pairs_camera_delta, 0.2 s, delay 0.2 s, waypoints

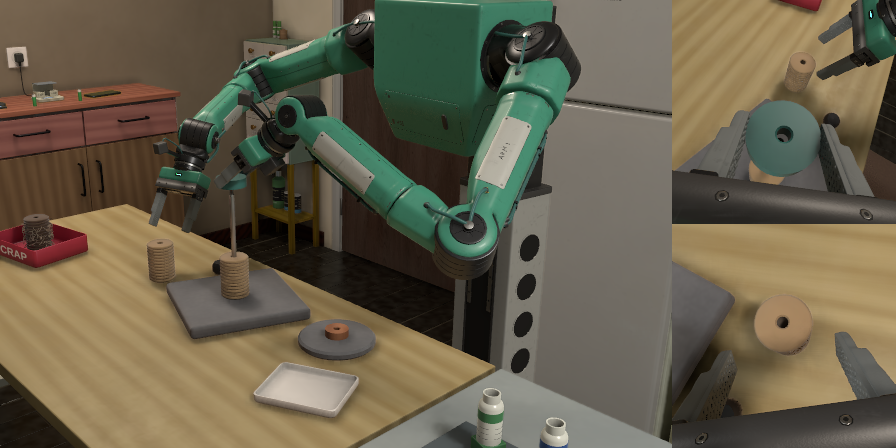R -364 -1 1719, -26 95 -19, -88 -15 46, 82. L -200 -90 1500, -67 49 56, 49 -28 83, 56. Base. Camera 659, 0 -95 -32

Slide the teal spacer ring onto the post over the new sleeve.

R: position x=+0 y=+0 z=+0 | L: position x=+0 y=+9 z=+3 rotation rx=+0.1 ry=-0.2 rz=+0.1 grip=-5 | base forward=+0 left=-1 turn_left=+0.0
